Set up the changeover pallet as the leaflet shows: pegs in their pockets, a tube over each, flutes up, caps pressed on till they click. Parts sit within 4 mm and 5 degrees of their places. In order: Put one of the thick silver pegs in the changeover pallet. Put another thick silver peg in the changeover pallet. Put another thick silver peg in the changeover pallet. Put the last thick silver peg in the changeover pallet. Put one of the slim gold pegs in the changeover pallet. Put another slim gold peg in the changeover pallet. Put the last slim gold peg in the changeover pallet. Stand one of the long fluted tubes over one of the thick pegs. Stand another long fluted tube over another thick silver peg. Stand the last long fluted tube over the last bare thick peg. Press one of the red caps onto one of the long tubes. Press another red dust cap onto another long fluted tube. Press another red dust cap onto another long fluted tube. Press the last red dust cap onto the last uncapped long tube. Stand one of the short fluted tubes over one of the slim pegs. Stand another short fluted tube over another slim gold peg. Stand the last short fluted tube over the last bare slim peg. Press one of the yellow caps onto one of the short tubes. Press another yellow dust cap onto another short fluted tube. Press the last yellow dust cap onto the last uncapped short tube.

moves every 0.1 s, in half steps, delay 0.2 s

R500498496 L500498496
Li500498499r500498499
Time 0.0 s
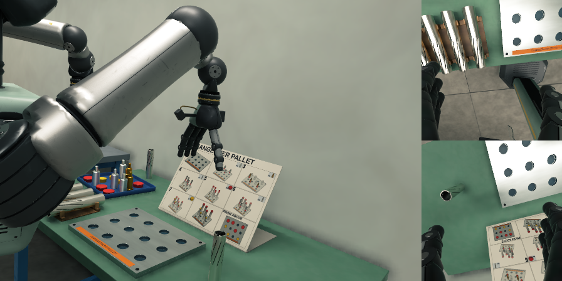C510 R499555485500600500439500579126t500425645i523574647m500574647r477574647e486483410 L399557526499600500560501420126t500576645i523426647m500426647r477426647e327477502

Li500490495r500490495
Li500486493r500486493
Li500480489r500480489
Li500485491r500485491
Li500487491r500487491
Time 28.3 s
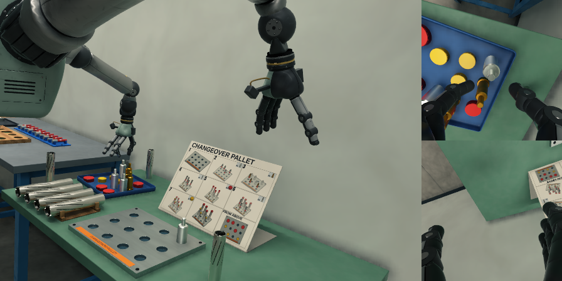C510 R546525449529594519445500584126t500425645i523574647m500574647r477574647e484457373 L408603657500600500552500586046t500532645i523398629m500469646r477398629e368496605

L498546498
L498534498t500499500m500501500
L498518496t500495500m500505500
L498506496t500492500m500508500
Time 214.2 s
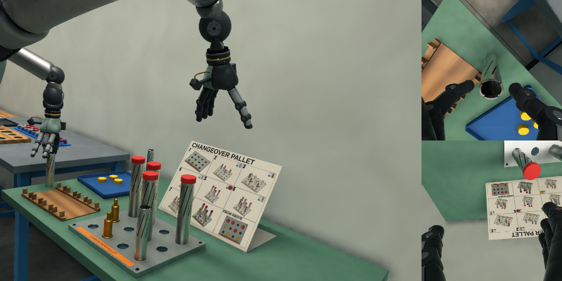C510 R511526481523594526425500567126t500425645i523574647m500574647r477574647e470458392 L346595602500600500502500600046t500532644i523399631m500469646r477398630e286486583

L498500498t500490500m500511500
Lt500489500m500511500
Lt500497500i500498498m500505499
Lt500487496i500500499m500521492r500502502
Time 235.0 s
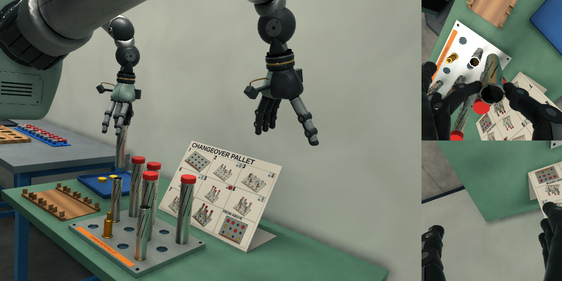C510 R546525448528594519444500583126t500425645i523574647m500574647r477574647e484457373 L431549534499600501520499598025t500523644i523422645m500481646r477422646e387447584

L507498393e576492439
L507502395e576498435
L508518405498500500500e574510435
L505538422e568522441
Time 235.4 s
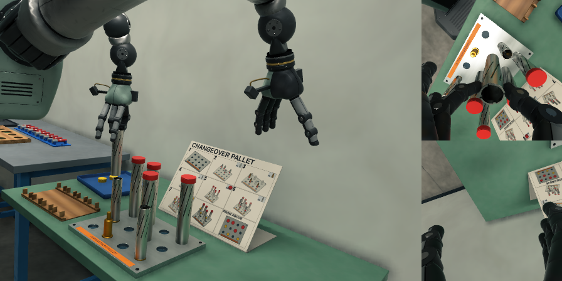C510 R546525448528594519444500583126t500425645i523574647m500574647r477574647e484457373 L433549511499600501519499598025t500523644i523422645m500481646r477422646e404445570

L501564454
L497580486
L496568502
L496544504
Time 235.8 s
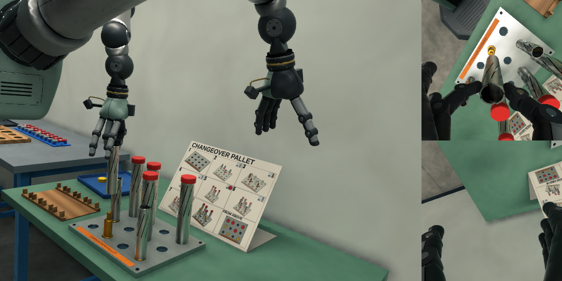C510 R546525448528594519444500583126t500425645i523574647m500574647r477574647e484457373 L434562500499600500519500598025t500523644i523422645m500481646r477422646e418454561

L496520502
L496504500
hold
hold
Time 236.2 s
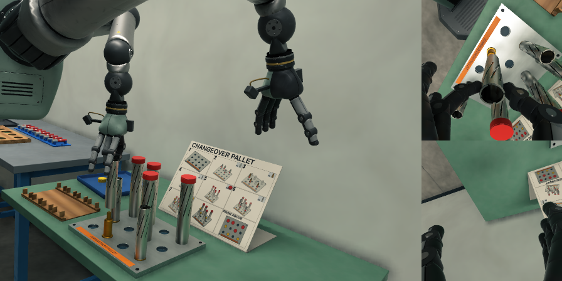C510 R546525448528594519444500583126t500425645i523574647m500574647r477574647e484457373 L434569500499600500519500598025t500523644i523422645m500481646r477422646e420459561

hold
hold
hold
L498496502
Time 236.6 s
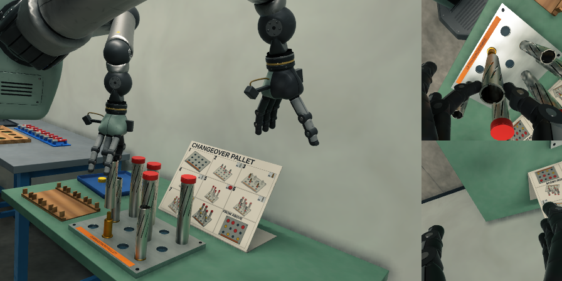C510 R546525448528594519444500583126t500425645i523574647m500574647r477574647e484457373 L434569500499600500519500598025t500523644i523422645m500481646r477422646e420459561

hold
hold
hold
L494512500498500498500
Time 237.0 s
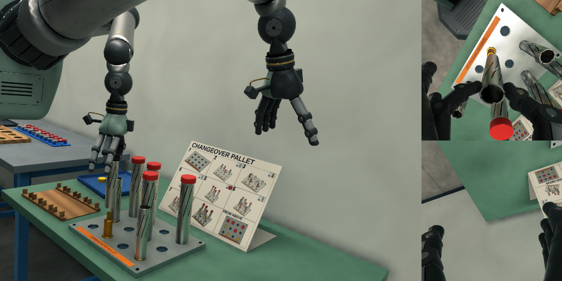C510 R546525448528594519444500583126t500425645i523574647m500574647r477574647e484457373 L434569500499600500519500598025t500523644i523422645m500481646r477422646e420459561

L492526501496500498500
L492532501
L496534500
L496528498e511520491
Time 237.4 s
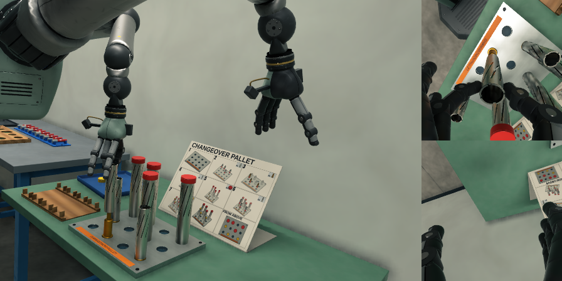C510 R546525448528594519444500583126t500425645i523574647m500574647r477574647e484457373 L433574500499600498519502598025t500523644i523422645m500481646r477422646e421463562

L496522500e508512493
L496520500
L496522500
L498528500
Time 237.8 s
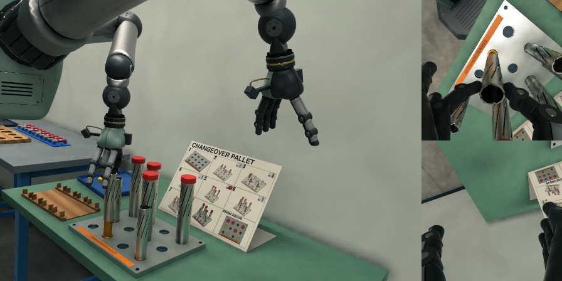C510 R546525448528594519444500583126t500425645i523574647m500574647r477574647e484457373 L433580500499600498519502598025t500523644i523422645m500481646r477422646e423467561

L496534502
L496534502
L498530500
L498524500
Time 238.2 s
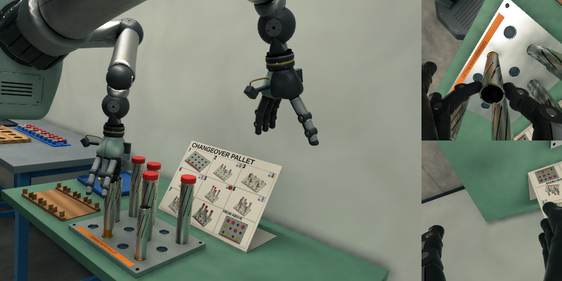C510 R546525448528594519444500583126t500425645i523574647m500574647r477574647e484457373 L433587500499600498519502598025t500523644i523422645m500481646r477422646e425473560

L496518500
L496508500
hold
hold
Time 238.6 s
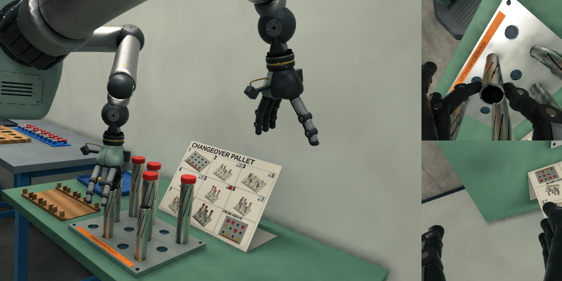C510 R546525448528594519444500583126t500425645i523574647m500574647r477574647e484457373 L434591500500600498519502598025t500522644i523422645m500480646r477422646e426476560

Lt500478491m500533485
Lt500492498m500512497
Lt500501500m500501500
Lm500500499
Lt500501500
L496496500m500500499
L496478500t500502500m500498500
L496456502t500507500i500492496m500492500r500492496e490462503
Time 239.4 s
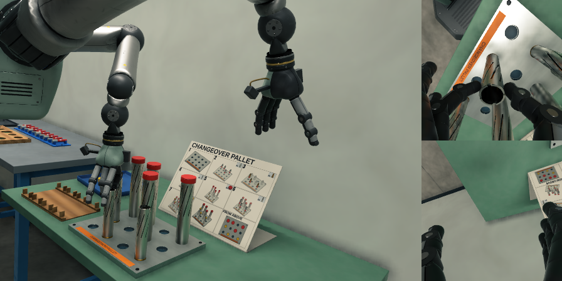C510 R546525448528594519444500583126t500425645i523574647m500574647r477574647e484457373 L433592500500600498519502598029t500525644i523422645m500478646r477422646e426476560

L497438510t500510500i500486493m500491500r500486492
L493436522t500507500i500486492m500494500r500483489
L486458557t500502500i500487491r500484489
L480486592i500488491r500488491
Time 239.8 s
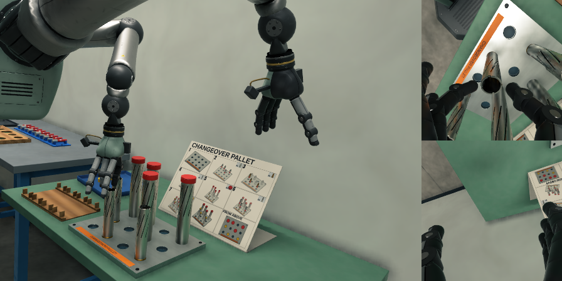C510 R546525448528594519444500583126t500425645i523574647m500574647r477574647e484457373 L433581502500600498519502598043t500531644i523413640m500471646r477413641e421466563

L479498610e425486577
L477500610502500500500i500494496r500496497e424486567
L477498606i500497498
L477498602t500501500m500499500r500499499e412510566
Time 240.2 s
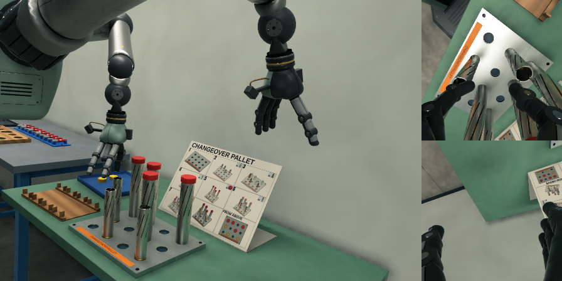C510 R546525449528594519444500583126t500425645i523574647m500574647r477574647e484457373 L430578521500600498519502598045t500532644i523400631m500470646r477399631e405463580

L479498604e404530566
L477500606e402534559
L477502608502500502500e403536550
L477504606e410536538
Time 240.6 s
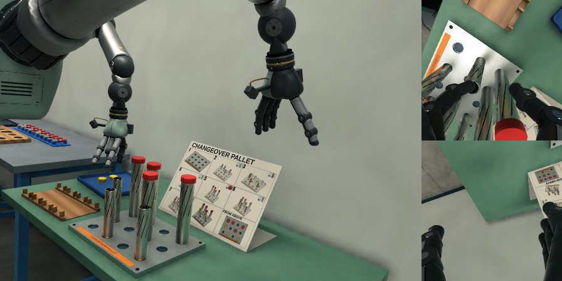C510 R546525448528594520444499583126t500425645i523574647m500574647r477574647e484457373 L426578544500600498520502598046t500533644i523398630m500469646r477398630e383467595

L477508606e418526527
L479514604e429528519
L479520602e433536516
L478526598t500501500m500499500
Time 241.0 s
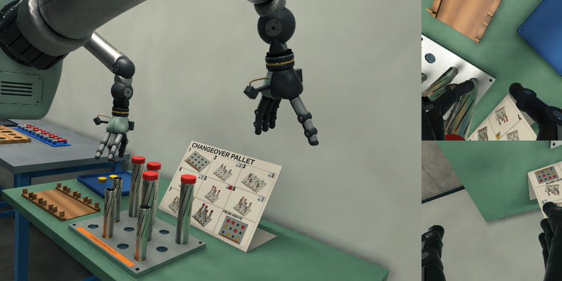C510 R546525448528594519444500583126t500425645i523574647m500574647r477574647e484457373 L421580568500600498520502598046t500533644i523398630m500469646r477398629e364474602

L480534597e460532507
L480540596e472538504
L480542596502500500500
L480544592
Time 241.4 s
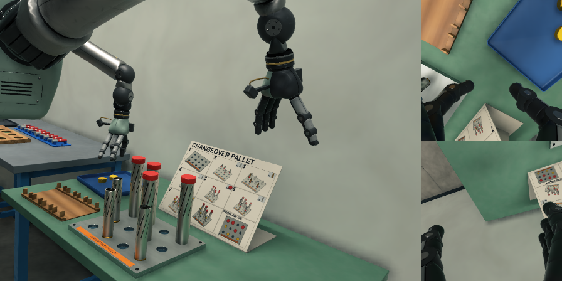C510 R546525448528594519444500583126t500425645i523574647m500574647r477574647e484457373 L418587590500600498520502598047t500533644i523398630m500468646r477398629e353482604

L482546591
L480546594502500500500
L480544594
L482544589t500501500m500499500
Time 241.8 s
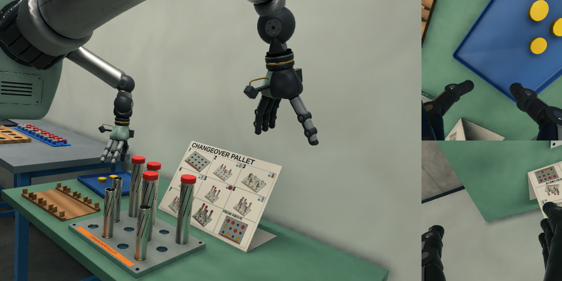C510 R546525448528594519444500583126t500425645i523574647m500574647r477574647e484457373 L414597610500600499520501598048t500534644i523398630m500468646r477398629e352487604

L485548581
L486552569e528544496
L491548541
L493538514502500500500
